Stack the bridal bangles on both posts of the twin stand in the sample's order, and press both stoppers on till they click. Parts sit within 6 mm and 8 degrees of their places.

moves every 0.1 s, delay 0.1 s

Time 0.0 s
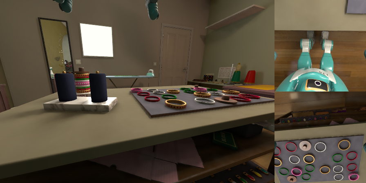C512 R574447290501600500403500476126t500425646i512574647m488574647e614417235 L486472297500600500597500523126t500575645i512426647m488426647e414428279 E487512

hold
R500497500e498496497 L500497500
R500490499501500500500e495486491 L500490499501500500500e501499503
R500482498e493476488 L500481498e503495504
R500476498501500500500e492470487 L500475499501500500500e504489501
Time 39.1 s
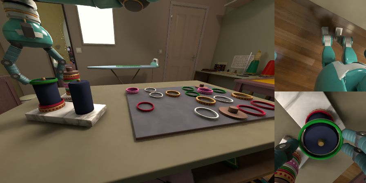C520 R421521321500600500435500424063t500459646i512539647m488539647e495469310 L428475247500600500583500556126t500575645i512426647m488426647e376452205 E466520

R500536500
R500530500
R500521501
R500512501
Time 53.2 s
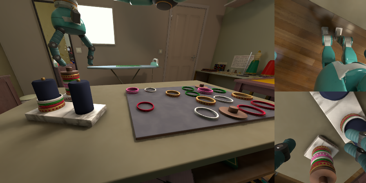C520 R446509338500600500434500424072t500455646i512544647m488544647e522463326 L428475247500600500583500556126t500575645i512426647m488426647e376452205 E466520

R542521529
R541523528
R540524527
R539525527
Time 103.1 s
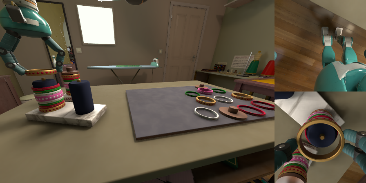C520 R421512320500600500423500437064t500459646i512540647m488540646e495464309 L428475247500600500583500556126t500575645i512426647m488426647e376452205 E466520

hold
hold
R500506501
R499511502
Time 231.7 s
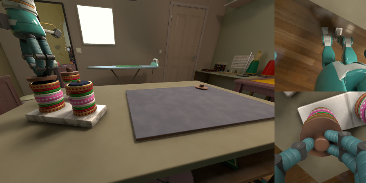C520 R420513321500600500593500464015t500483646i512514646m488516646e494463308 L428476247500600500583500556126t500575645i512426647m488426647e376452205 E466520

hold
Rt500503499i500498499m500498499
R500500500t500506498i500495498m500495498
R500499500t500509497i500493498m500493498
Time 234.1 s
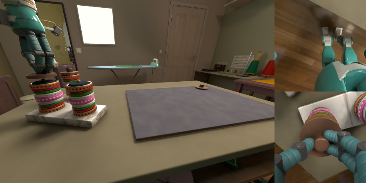C520 R420512321500600500593500464013t500484645i512513646m488515646e494462308 L428476247500600500583500556126t500575645i512426647m488426647e376452205 E466520

R499507500
R500505500
R500502500
Rt500507498
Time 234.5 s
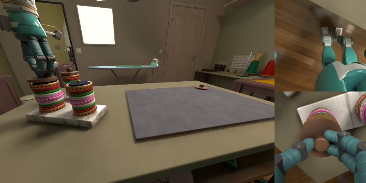C520 R420514321500600500593500464013t500484645i512513646m488515646e494463308 L428476247500600500583500556126t500575645i512426647m488426647e376452205 E466520

Rt500505498i500496498m500495498
hold
R500503501
R500506501
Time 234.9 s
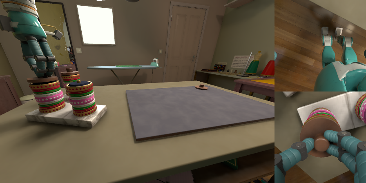C520 R420515321500600500593500464013t500484645i512513646m488516646e494463308 L428476247500600500583500556126t500575645i512426647m488426647e376452205 E466520

R500508501
R500510501t500506498i500495498
R500511501t500507498i500494498m500494498
R500513501
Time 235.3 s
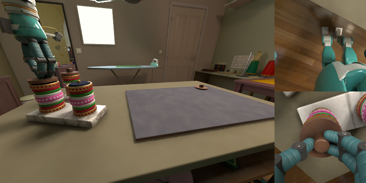C520 R420515321499600500593501464013t500484645i512513645m488515645e494464308 L428476247500600500583500556126t500575645i512426647m488426647e376453205 E466520

Rt500508498i500495499m500494499
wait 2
R501508501t500505499i500496500m500496500
R501503501t500504499i500497500m500497500
R500501501t500503499i500498500m500498500
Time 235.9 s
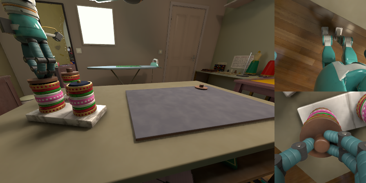C520 R420515321500600500593500464013t500484645i512513646m488516646e494464309 L428476247500600500583500556126t500575645i512426647m488426647e376453205 E466520

R500499501t500502499i500499500
R500497501t500502500m500498500
R500495501t500502500m500498500
Rt500501500m500499500
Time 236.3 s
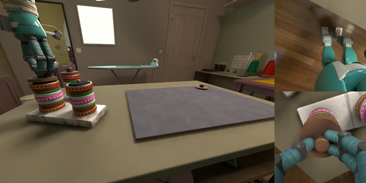C520 R420514321500600500593500464015t500483645i512514646m488516646e494463308 L428476247500600500583500556126t500575645i512426647m488426647e376452205 E466520

Ri500499500
hold
hold
R500500500t500504498i500496499m500497499
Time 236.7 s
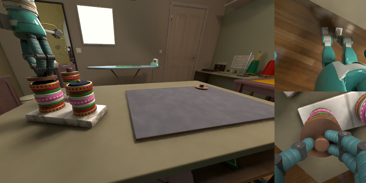C520 R420513321500600500593500464015t500483646i512514647m488516646e494463308 L428476247500600500583500556126t500575645i512426647m488426647e376452205 E466520

R500499500t500506498i500495498m500495499
R500497500
R500495500
R500491500
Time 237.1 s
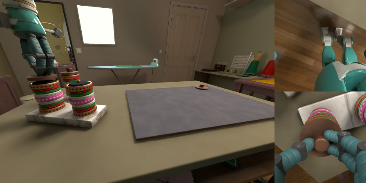C520 R420512321500600500593500464014t500484645i512513646m488516647e494462308 L428476247500600500583500556126t500575645i512426647m488426647e376452205 E466520

R500488498
R497488490
R494490482
R492494478
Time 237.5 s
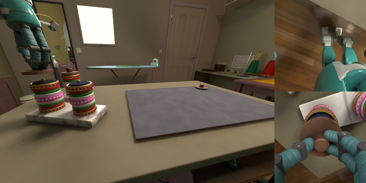C520 R419507317500600500593500464014t500484645i512513646m488516647e493459306 L428476247500600500583500556126t500575645i512426647m488426647e376452205 E466520

R493497480
R496500487
hold
hold
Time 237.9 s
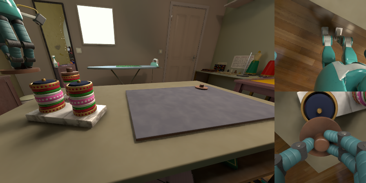C520 R417507312500600500593500464014t500484645i512513646m488516647e491459305 L428476247500600500583500556126t500575645i512426647m488426647e376452205 E466520

hold
R504503511
R507506521
R508509523
R506510518
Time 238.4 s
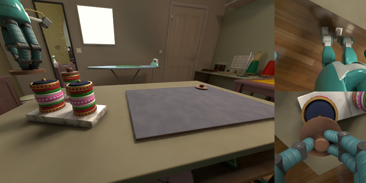C520 R419508317500600500593500464014t500484645i512513646m488516647e493460307 L428476247500600500583500556126t500575645i512426647m488426647e377452205 E466520

R504511511
R501511504
R500509500
R500507499
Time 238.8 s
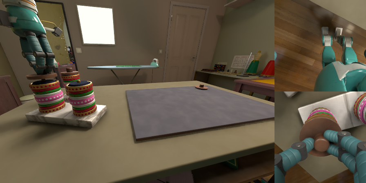C520 R420513321500600500593500464014t500484645i512513646m488516647e494463308 L428476247500600500583500556126t500575645i512426647m488426647e376452205 E466520

R500504500
hold
hold
hold
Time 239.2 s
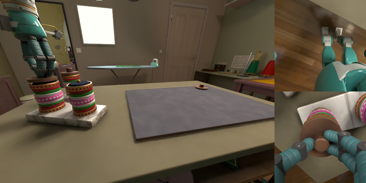C520 R420514321500600500593500464014t500484645i512513646m488516647e494463308 L428476247500600500583500556126t500575645i512426647m488426647e376452205 E466520

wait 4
R500503501
R500506501
R500507501
R500509501t500506498m500494498
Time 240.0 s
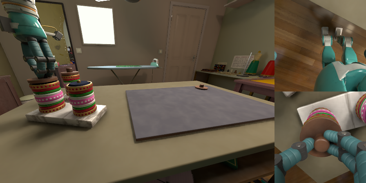C520 R420515321500600500593500464013t500484645i512513646m488516646e494464308 L428476247500600500583500556126t500575645i512426647m488426647e376452205 E466520

R500511501t500507498i500495499
R500512501t500507497i500494498m500493497
Rt500508497m500494498
hold
Ri500495499
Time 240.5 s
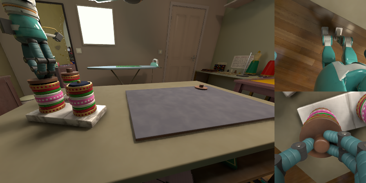C520 R420516321499600500593501464013t500484644i512513645m488515645e494464309 L428476247500600500583500556126t500575645i512426647m488426647e376453205 E466520

hold
Rt500507498i500496499m500495499
R500507501t500505499i500497500m500497500
R500503501t500503499i500498500m500498500
R500500501t500503500
R500498501t500502500i500499500m500498500
R500496501m500498500
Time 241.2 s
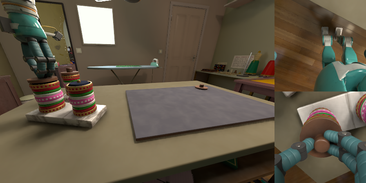C520 R420515321500600500593500464014t500484645i512514646m488516646e494463308 L428476247500600500583500556126t500575645i512426647m488426647e376452205 E466520

R500494501t500501500m500498500
hold
Ri500499500m500499500
hold
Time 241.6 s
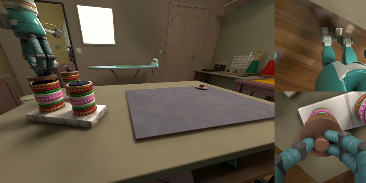C520 R420513321500600500593500464015t500483646i512514646m488516647e494462308 L428476247500600500583500556126t500575645i512426647m488426647e376452205 E466520

hold
hold
hold
R500501499
hold
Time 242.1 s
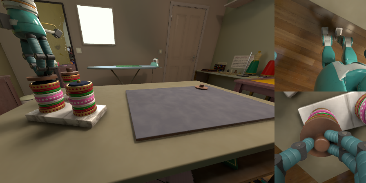C520 R420513321500600500593500464015t500483646i512514647m488517647e494462308 L428476247500600500583500556126t500575645i512426647m488426647e376452205 E466520

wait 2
Rt500504499i500497499m500496499
R500499500t500506497i500495498m500495498
R500497500
R500494500t500506498
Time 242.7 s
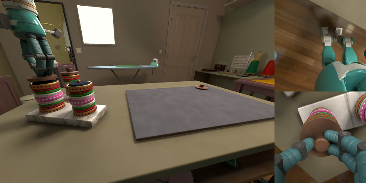C520 R420513321500600500593500464014t500484645i512514646m488516646e494462308 L428476247500600500583500556126t500575645i512426647m488426647e376452205 E466520

R500491500
R500488498
R497488490
R494489483
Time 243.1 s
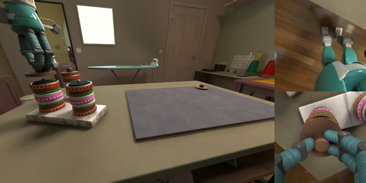C520 R420509321500600500593500464014t500484645i512513646m488516646e493460307 L428476247500600500583500556126t500575645i512426647m488426647e376452205 E466520

R492494479
R493498480
R496500487
hold
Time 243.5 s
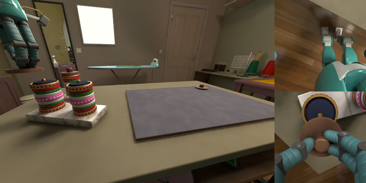C520 R417506312500600500593500464014t500484645i512513646m488516646e491459305 L428476247500600500583500556126t500575645i512426647m488426647e376452205 E466520

hold
hold
R503504511
R507507521
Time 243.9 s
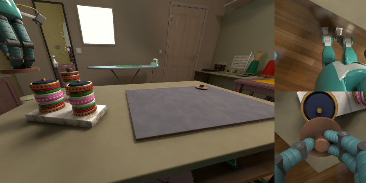C520 R417507313500600500593500464014t500484645i512513646m488516646e491459305 L428476247500600500583500556126t500575645i512426647m488426647e376452205 E466520

R508510523
R506511518
R504512510
R502511504
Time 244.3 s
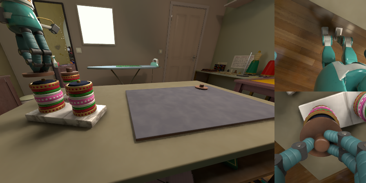C520 R420511321500600500593500464014t500484645i512513646m488516646e494461308 L428476247500600500583500556126t500575645i512426647m488426647e376452205 E466520

R500509500
R499507500
hold
R500501500
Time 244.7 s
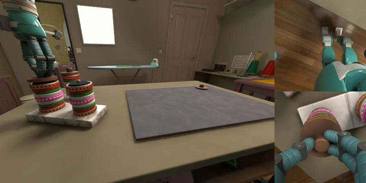C520 R420514321500600500593500464014t500484645i512513646m488516646e494463308 L428476247500600500583500556126t500575645i512426647m488426647e376452205 E466520

hold
hold
hold
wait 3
R500504501t500507497i500495498m500494498
